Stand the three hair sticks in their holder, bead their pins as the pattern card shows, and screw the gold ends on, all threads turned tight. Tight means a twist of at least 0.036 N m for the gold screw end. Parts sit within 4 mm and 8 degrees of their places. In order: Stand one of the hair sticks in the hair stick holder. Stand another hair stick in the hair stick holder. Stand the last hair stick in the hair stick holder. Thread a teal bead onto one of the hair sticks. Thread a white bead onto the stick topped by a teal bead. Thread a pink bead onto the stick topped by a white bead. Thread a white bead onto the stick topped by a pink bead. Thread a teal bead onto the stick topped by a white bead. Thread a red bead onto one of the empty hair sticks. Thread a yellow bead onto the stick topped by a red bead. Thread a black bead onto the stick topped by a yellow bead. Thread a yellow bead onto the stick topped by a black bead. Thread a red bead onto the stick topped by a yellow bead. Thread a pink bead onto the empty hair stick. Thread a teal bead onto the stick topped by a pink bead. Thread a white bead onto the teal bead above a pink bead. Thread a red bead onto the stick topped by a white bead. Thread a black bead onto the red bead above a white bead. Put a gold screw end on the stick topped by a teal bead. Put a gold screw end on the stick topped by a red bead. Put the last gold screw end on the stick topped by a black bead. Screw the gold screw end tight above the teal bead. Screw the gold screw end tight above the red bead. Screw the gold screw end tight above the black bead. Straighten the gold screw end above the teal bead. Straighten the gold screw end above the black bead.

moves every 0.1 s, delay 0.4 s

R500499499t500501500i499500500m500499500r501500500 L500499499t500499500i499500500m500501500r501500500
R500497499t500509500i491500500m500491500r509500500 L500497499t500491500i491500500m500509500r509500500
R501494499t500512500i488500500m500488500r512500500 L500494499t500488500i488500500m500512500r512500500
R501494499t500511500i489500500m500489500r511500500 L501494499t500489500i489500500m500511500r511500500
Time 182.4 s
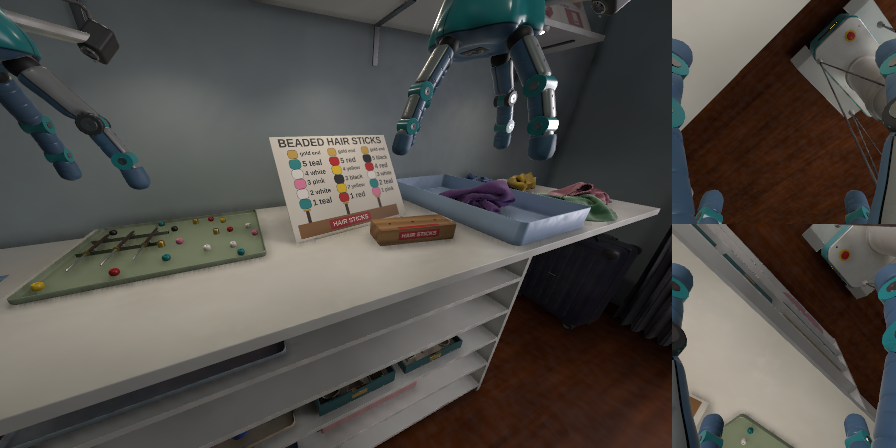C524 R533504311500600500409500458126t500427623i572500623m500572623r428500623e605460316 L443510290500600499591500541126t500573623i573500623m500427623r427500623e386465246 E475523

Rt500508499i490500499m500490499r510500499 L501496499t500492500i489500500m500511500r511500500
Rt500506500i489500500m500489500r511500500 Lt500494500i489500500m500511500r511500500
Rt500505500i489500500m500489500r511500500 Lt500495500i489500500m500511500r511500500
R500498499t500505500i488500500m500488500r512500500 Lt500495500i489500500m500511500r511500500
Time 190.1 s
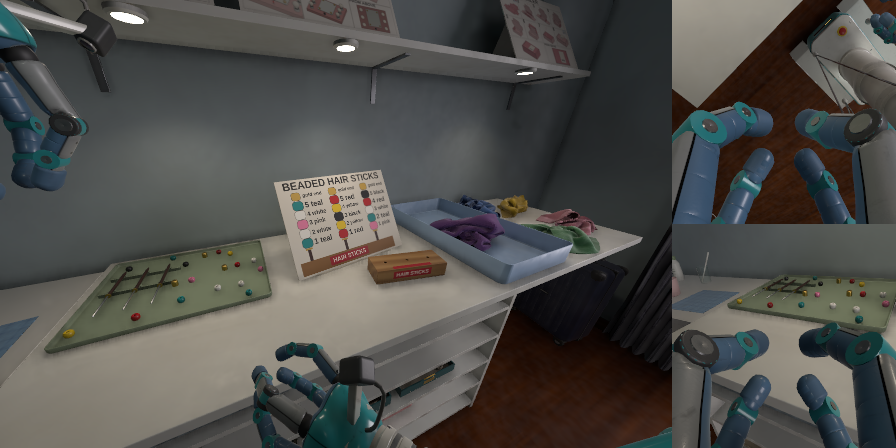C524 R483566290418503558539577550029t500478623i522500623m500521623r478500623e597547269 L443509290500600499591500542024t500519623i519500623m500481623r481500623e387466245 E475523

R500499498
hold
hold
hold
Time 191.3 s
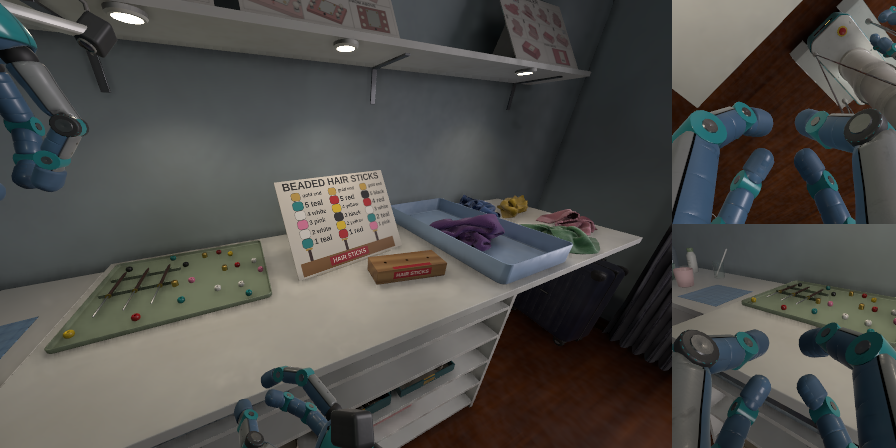C524 R482566284416500554538571560029t500478623i522500623m500521623r478500623e597549265 L443509290500600499591500541024t500519623i519500623m500481623r481500623e387466246 E475523

E639508
E654509
E659509
E655509
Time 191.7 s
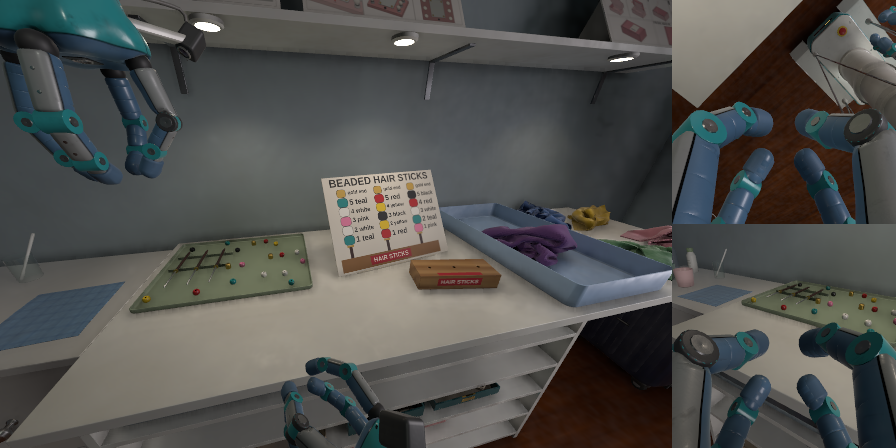C524 R496566287431500573552571549029t500478623i522500623m500521623r478500623e603548241 L460509302500600499598500518024t500519623i519500623m500481623r481500623e395466273 E489524

E640508
E617507
E587505
E553503
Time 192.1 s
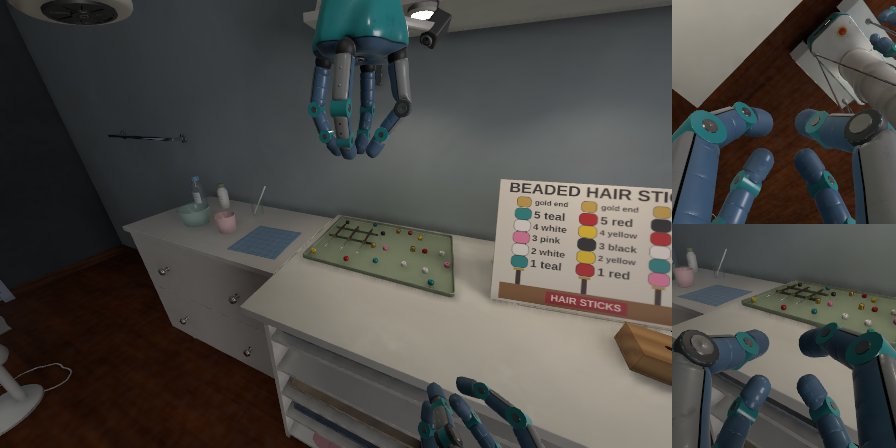C527 R534565278490500599571571507029t500478623i522500623m500521623r478500623e590547176 L514508312500600499589500455024t500519623i519500623m500481623r481500623e445465328 E527526

hold
hold
hold
hold
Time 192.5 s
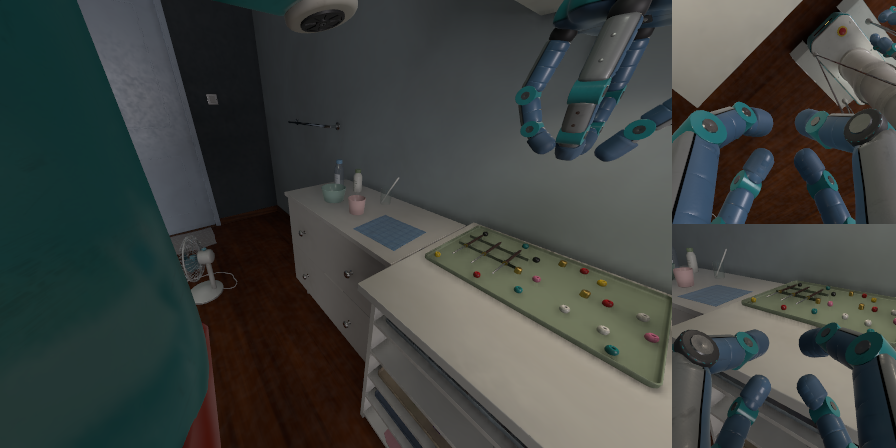C528 R554564257538500592566571473029t500478623i522500623m500521623r478500623e556547140 L553507296499600499557500418024t500519623i519500623m500481623r481500623e499465343 E555528

hold
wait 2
L499499500
L498501502499502500500
L498503506498505499500e495512505
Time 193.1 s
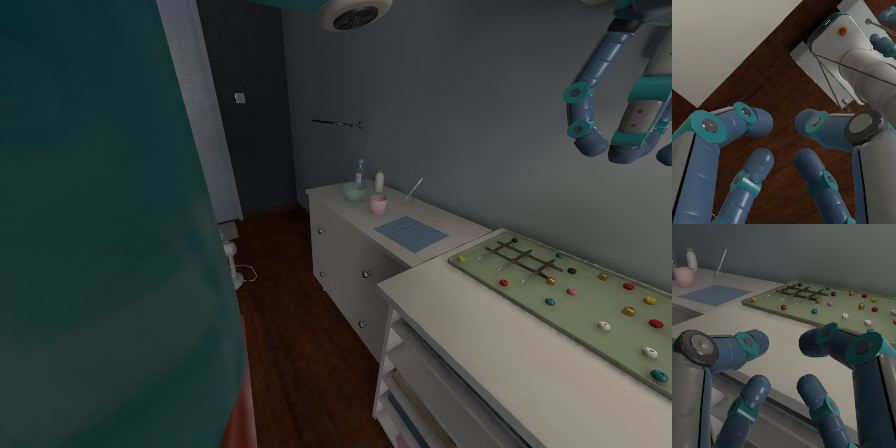C528 R556564254543500590564571469029t500478623i522500623m500521623r478500623e551547138 L557507293499600500552500415024t500519623i519500623m500481623r481500623e506465343 E558528

R500499500 L497505509496508499500e490515508
Re501503499 L496507513495510499500e487519510
L494509516495512498500e485523510
L492511520495515497500e480524512
L490515525495516496500e474528513
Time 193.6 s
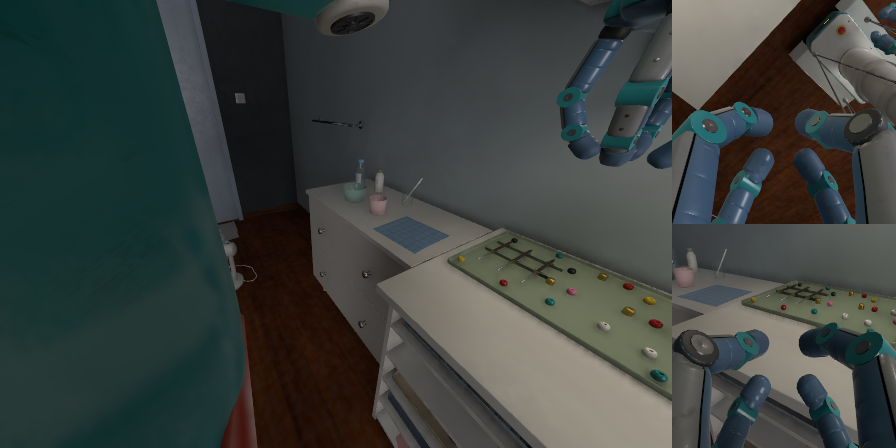C528 R556564254543500590564571469029t500478623i522500623m500521623r478500623e551547138 L556508294500600498550498413024t500519623i519500623m500481623r481500623e504467344 E558528

L488516529495517496500e471531512
L484518532496518495500e467530511
L480520534498519494500e462530510
L477520536499519494500e459528508
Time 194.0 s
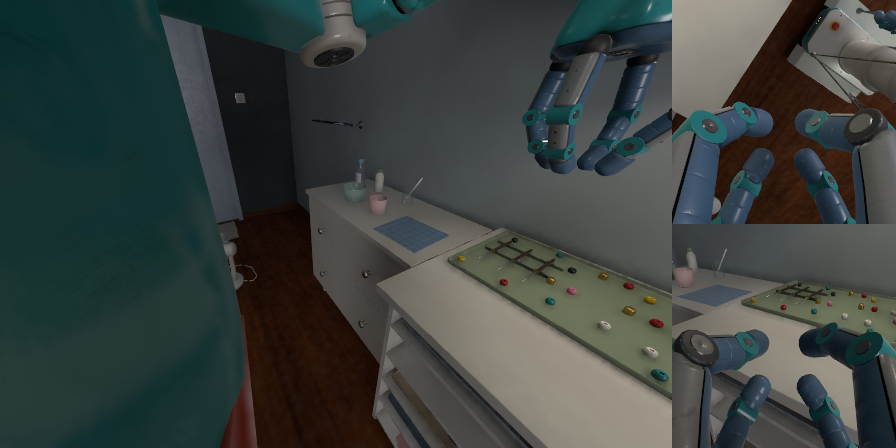C528 R556564254543500590564571469029t500478623i522500623m500521623r478500623e551547137 L554512301502600490533490406024t500519623i519500623m500481623r481500623e497475349 E558528

L473522538501519495500e456526506
L469522540502520495500e454523504
L465521539504520496500e453519502
L462520537505520497500e454516499
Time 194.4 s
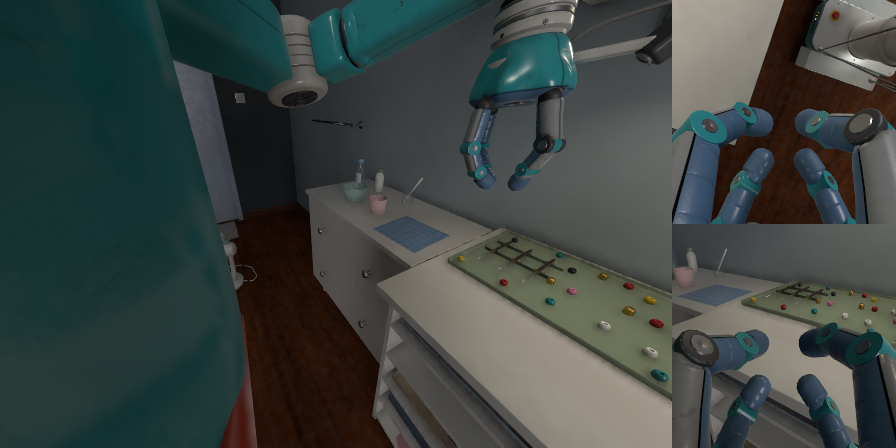C528 R556564254543500590564571469029t500478623i522500623m500521623r478500623e551547137 L548520314506598483506483402024t500519623i519500623m500481623r481500623e483488354 E558528

L461517535506519498500e456511497
L460515533507519499500e457507496
L461513529507518500500e461504495
L463510526506517502500e465501495
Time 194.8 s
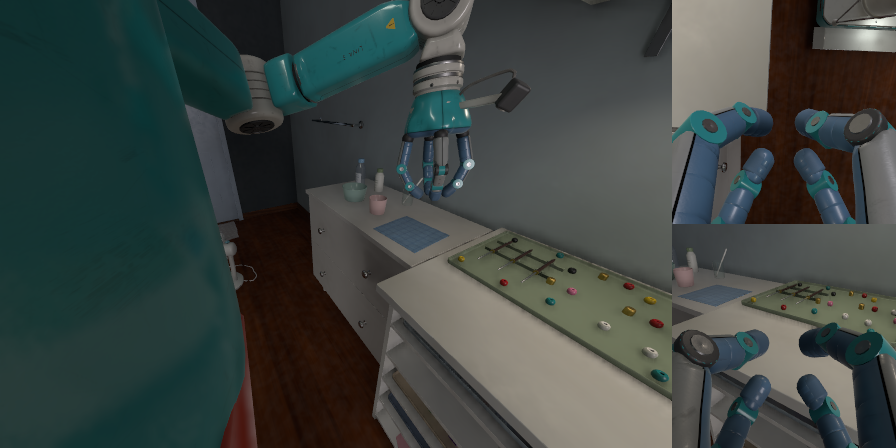C528 R556564254543500590564571469029t500478623i522500623m500521623r478500623e551547137 L535530331508598483477486404024t500519623i519500623m500481623r481500623e463498356 E558528

L466507522506516503500e470499495
L470505519506514503500e474498495
L473503515505512503500e478497495
L478501512504509503500e483497496
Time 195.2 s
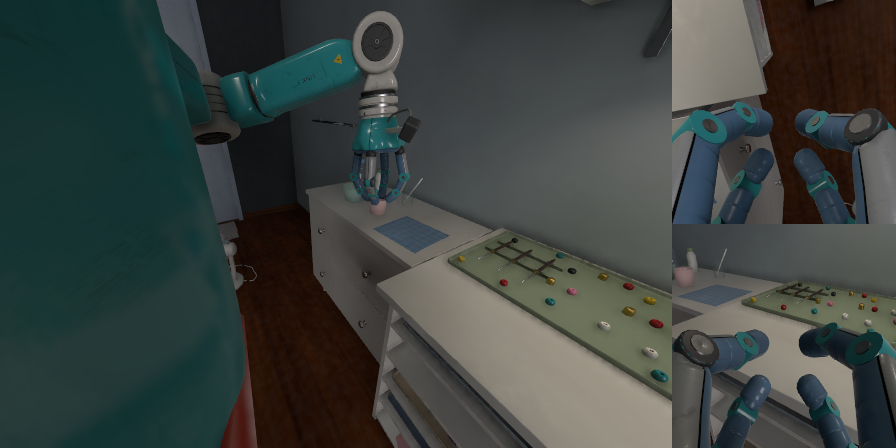C528 R556564254543500590564571469029t500478623i522500623m500521623r478500623e551547138 L519537345507599490451495413024t500519623i519500623m500481623r481500623e445502354 E558528

L485501508503507502500e488498497
L491500504502505501500e493499498
L496499502
hold
